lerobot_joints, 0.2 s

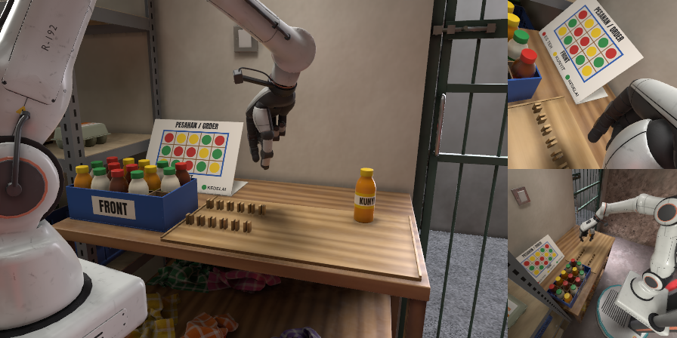R joints 22 17 100 25 65 -108, 627 -87 171, 0 1 -100, 71 70 1, 30, tips 21 31 177, 22 102 178, 9 62 105, -14 57 93, -30 56 84. Torso joints 466. Camera -200 -496 379, 86 45 -25, 46 -89 0
{"j1.pos": 22.3, "j2.pos": 17.1, "j3.pos": 99.8, "j4.pos": 25.4, "j5.pos": 65.3, "j6.pos": -107.5, "grip.pos": 22, "thumb_x.pos": 21.3, "thumb_y.pos": 31.0, "thumb_z.pos": 176.7, "index_x.pos": 21.8, "index_y.pos": 102.0, "index_z.pos": 177.9, "middle_x.pos": 8.9, "middle_y.pos": 61.7, "middle_z.pos": 105.0, "ring_x.pos": -14.1, "ring_y.pos": 56.6, "ring_z.pos": 93.2, "little_x.pos": -30.1, "little_y.pos": 55.8, "little_z.pos": 84.1, "t1.pos": 465.5}

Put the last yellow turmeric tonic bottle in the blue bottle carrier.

{"j1.pos": 25.7, "j2.pos": 21.9, "j3.pos": 93.0, "j4.pos": 23.5, "j5.pos": 67.7, "j6.pos": -107.9, "grip.pos": 22, "thumb_x.pos": 21.4, "thumb_y.pos": 31.2, "thumb_z.pos": 176.7, "index_x.pos": 21.7, "index_y.pos": 101.6, "index_z.pos": 177.9, "middle_x.pos": 8.8, "middle_y.pos": 61.9, "middle_z.pos": 105.3, "ring_x.pos": -13.8, "ring_y.pos": 57.0, "ring_z.pos": 93.9, "little_x.pos": -29.7, "little_y.pos": 55.5, "little_z.pos": 84.3, "t1.pos": 465.5}
